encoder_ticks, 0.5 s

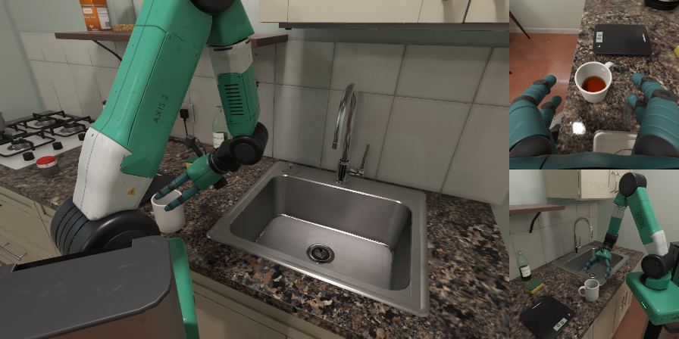R joints 60 25 141 -119 -57 105, 337 -117 1044, 50 59 -63, 76 -65 0, 110, tips 18 -63 147, 18 63 147, -18 63 147, -18 -63 147. Torso joints 861. Camera -315 -108 1433, 84 -27 -47, -31 -95 0
2736,2337,3657,694,1404,3244,110,18,-63,147,18,63,147,-18,63,147,-18,-63,147,861

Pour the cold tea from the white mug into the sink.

2723,2355,3663,716,1417,3216,100,18,-57,147,18,59,147,-18,59,147,-18,-59,147,861
